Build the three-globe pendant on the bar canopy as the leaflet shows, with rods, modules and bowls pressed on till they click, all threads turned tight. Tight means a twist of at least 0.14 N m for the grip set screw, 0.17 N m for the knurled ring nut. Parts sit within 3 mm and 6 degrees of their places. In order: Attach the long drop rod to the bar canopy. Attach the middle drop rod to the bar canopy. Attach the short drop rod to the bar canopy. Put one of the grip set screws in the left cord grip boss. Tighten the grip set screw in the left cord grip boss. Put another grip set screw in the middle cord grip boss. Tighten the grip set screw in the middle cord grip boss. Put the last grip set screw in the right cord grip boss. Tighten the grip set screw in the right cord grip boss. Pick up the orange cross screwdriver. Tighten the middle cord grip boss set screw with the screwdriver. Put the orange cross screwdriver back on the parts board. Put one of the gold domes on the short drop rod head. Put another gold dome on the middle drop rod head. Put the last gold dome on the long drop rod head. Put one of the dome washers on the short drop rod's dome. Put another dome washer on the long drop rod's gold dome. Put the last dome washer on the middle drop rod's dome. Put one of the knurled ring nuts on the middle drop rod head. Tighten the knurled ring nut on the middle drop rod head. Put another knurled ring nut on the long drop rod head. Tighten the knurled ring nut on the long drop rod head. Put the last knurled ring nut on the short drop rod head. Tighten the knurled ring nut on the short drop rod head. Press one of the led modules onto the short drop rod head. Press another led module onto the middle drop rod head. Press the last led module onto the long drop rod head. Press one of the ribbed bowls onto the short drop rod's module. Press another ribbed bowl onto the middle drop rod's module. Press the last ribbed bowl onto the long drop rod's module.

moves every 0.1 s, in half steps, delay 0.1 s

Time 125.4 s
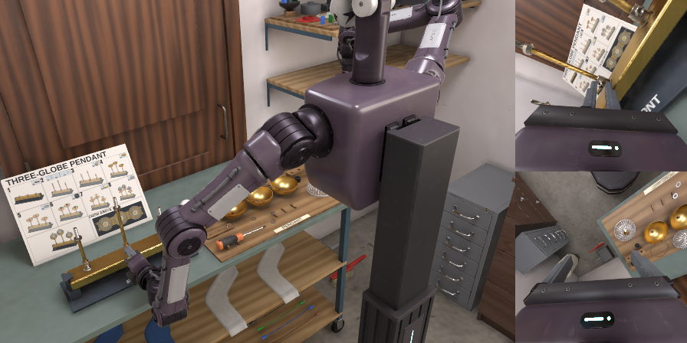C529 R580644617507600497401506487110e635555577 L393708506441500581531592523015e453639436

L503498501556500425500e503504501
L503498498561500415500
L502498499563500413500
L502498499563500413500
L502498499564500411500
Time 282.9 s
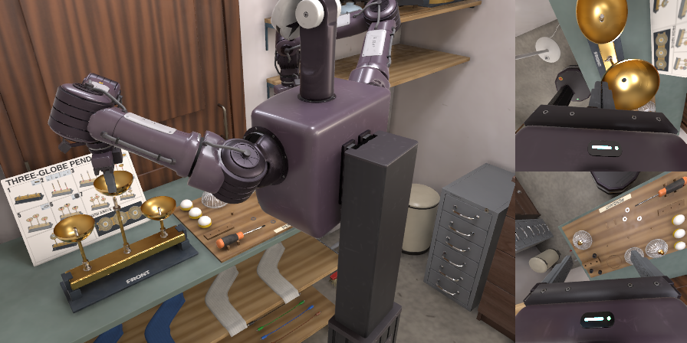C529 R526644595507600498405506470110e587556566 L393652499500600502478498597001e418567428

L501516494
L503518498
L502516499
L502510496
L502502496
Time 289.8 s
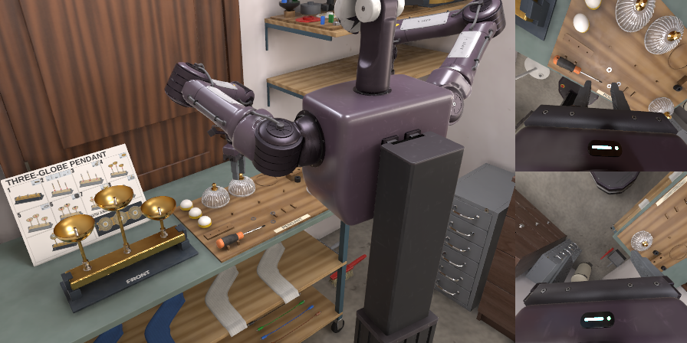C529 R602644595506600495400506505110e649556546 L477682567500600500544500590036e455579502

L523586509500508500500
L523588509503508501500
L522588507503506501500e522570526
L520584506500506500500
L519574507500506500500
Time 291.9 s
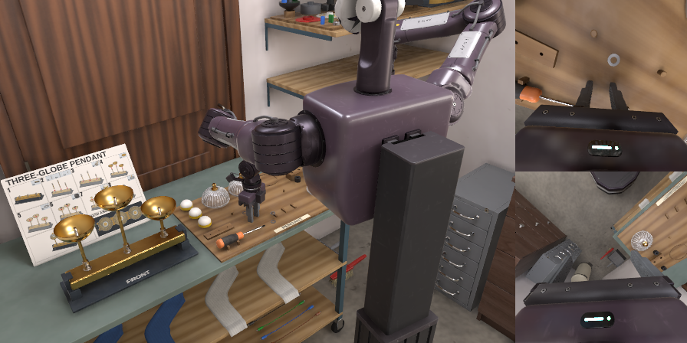C529 R603644595506600495400506505110e649556546 L487730571500600500553500585031e469614515

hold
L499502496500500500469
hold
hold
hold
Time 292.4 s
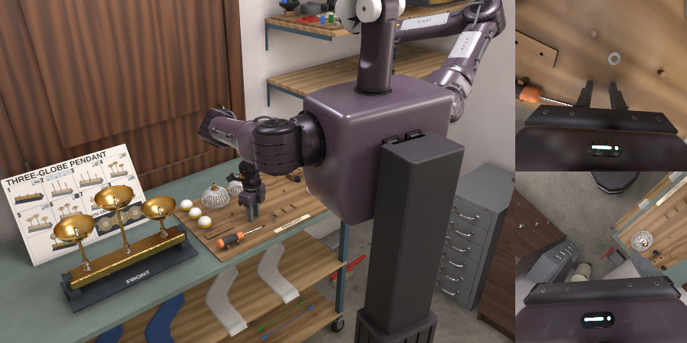C529 R603644595506600495400506505110e649556546 L487730572500600500553500585024e469614515

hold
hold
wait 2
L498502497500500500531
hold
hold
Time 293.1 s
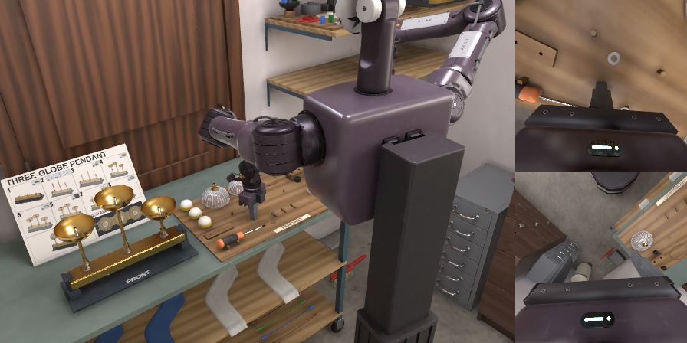C529 R603644595506600495400506505110e649556546 L487730572500600500553500585000e469614515

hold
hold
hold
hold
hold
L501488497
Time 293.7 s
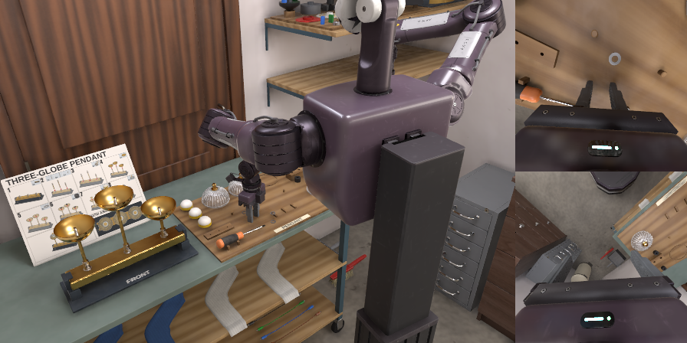C529 R602644595506600495400506505110e649556546 L487730571500600500553500585031e469614515

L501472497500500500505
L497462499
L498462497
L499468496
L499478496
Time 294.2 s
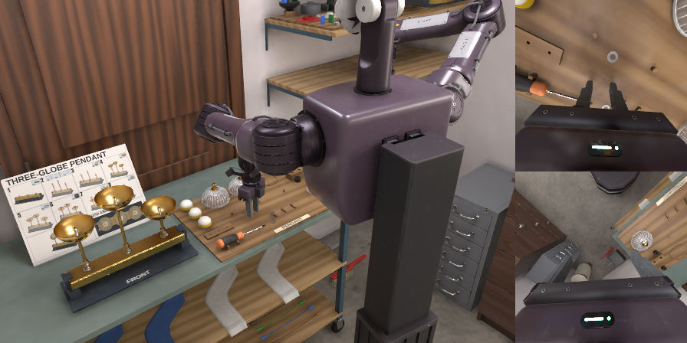C529 R602644596506600495400506505110e649556546 L487723572500600500553500585031e466609514

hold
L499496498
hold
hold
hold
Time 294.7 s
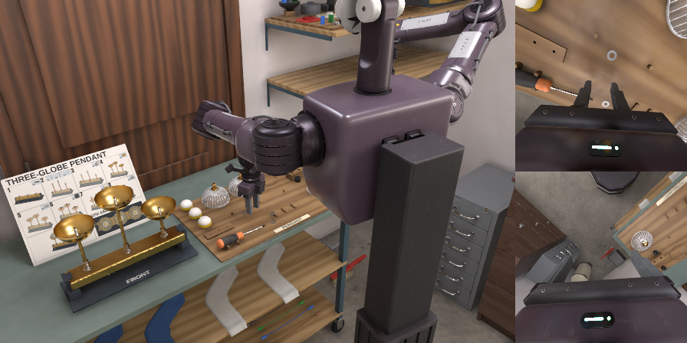C529 R602644595506600495400506505110e649556546 L487720572500600500553500585036e466607514

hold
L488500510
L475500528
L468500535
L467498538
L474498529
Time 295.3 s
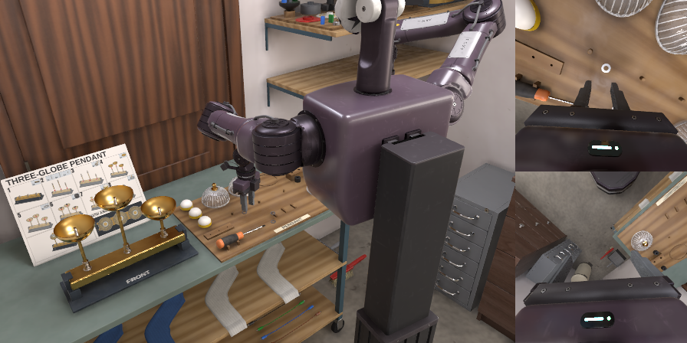C529 R602644595506600495400506505110e649556546 L481721578500600500553500585036e469609516

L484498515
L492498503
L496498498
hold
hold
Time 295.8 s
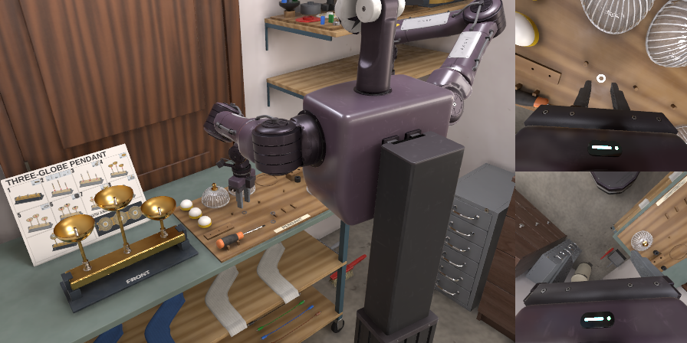C529 R602644595506600495400506505110e649556546 L478721582500600500553500585036e473611517

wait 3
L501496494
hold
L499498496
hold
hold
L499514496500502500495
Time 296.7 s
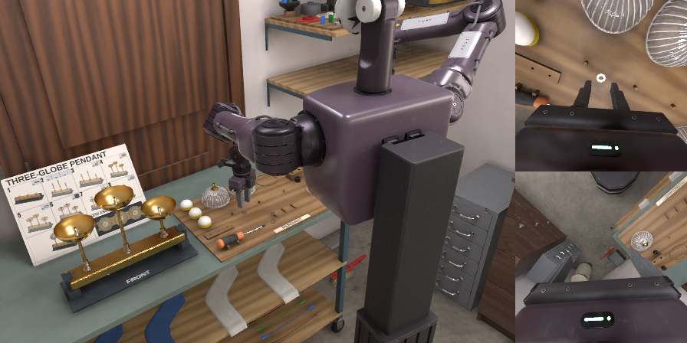C529 R602644595506600495400506505110e649556546 L478720582500600500553500585036e473611517

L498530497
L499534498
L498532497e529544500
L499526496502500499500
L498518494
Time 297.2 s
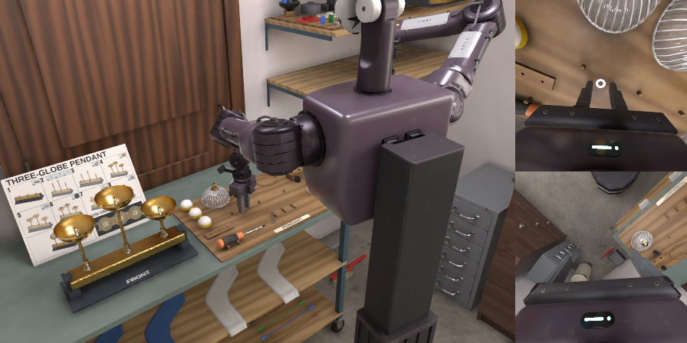C529 R603644595506600495400506505110e649556546 L478728582500600500554500584031e477618518

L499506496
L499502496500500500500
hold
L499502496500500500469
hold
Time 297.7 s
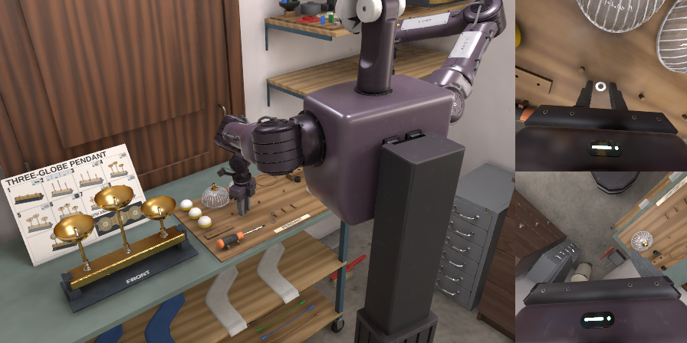C529 R603644595506600495400506505110e649556546 L478730582500600500554500584031e479620518

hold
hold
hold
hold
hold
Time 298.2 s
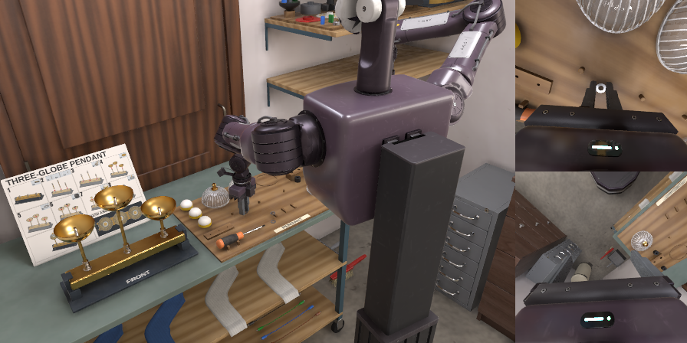C529 R603644595506600495400506505110e649556546 L478730582500600500554500584018e479620518

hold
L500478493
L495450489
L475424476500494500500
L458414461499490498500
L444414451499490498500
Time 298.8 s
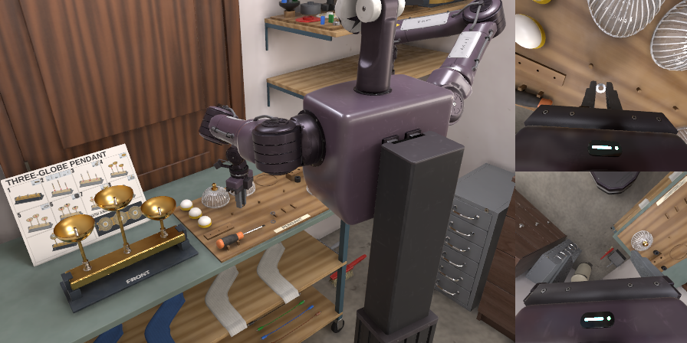C529 R603644596506600495400506505110e649556546 L475718579500600500551500586018e469612515

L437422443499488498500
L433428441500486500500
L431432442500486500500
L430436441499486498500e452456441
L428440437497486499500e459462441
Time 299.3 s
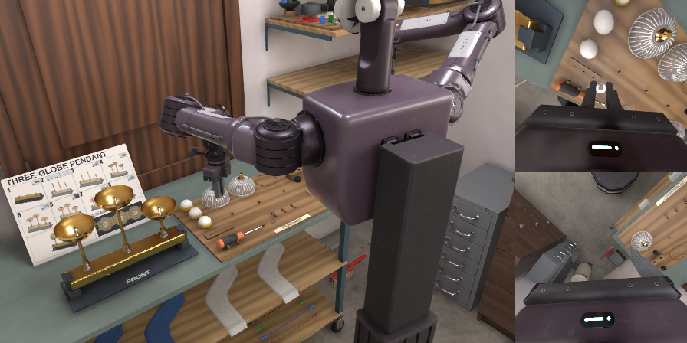C529 R602644595506600495400506505110e649556546 L457697564500600501541499591018e448598499

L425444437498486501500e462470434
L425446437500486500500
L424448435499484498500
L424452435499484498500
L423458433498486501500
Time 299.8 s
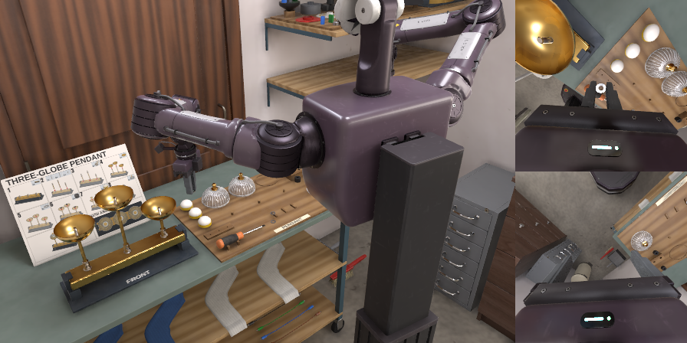C529 R602644595506600495400506505110e649556546 L434681545501600501526499597018e436588474

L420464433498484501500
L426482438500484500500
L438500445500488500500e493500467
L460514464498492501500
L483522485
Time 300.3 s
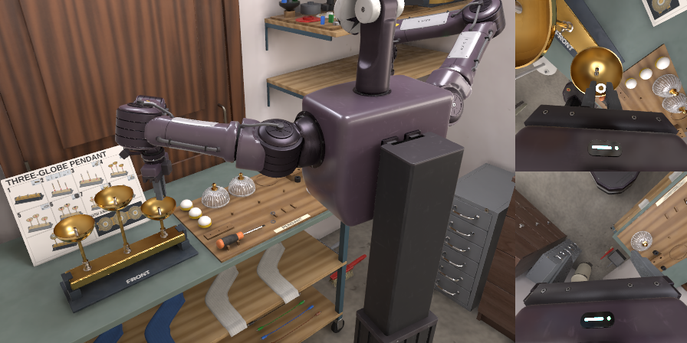C529 R602644595506600495400506505110e649556546 L416677531501600500514500599018e433588462

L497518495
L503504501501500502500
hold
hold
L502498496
